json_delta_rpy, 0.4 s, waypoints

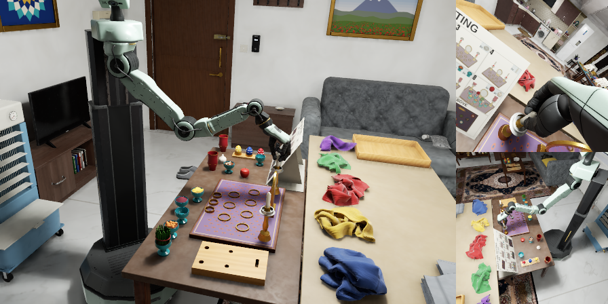R 547 574 986, 0 0 -100, 71 71 0, 6, tips 19 42 149, 30 66 150, 8 67 150, -14 52 68. Base. Camera 1737 -414 1642, -79 47 -39, 50 87 5

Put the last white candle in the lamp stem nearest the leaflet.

{"arm": {"position": {"x": 0.0, "y": 0.2, "z": -1.3}, "grip": 0.06, "thumb": {"thumb_x": 0.0, "thumb_y": -1.0, "thumb_z": 0.0}, "index": {"index_x": 0.1, "index_y": 1.1, "index_z": 0.1}, "middle": {"middle_x": -0.1, "middle_y": 1.0, "middle_z": 0.0}, "ring": {"ring_x": 0.0, "ring_y": -0.8, "ring_z": 0.5}}, "base": {"forward": -0.2, "left": 0.0, "turn_left": 0.0}}
